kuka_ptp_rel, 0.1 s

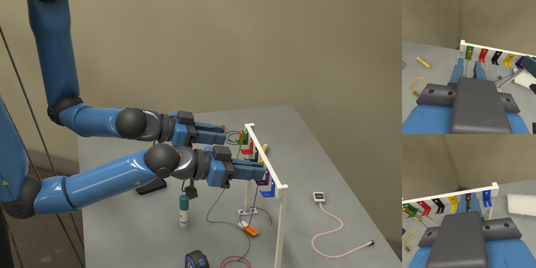R joints -13 6 107 14 -39 -14, 650 -50 1135, 90 36 -26, 38 -93 0, 10. L joints -38 -3 116 -63 -69 58, 540 96 1129, 90 35 -26, 37 -93 0, 26. Torso joints 799. Base. Camera 721 -1187 1929, -15 84 -52, 98 18 0

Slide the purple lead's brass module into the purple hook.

R: PTP_REL {A1 -0.17, A2 0.22, A3 -0.71, A4 -0.49, A5 0.53, A6 0.42}
R: GRIP(0.1)
L: GRIP(27.1)
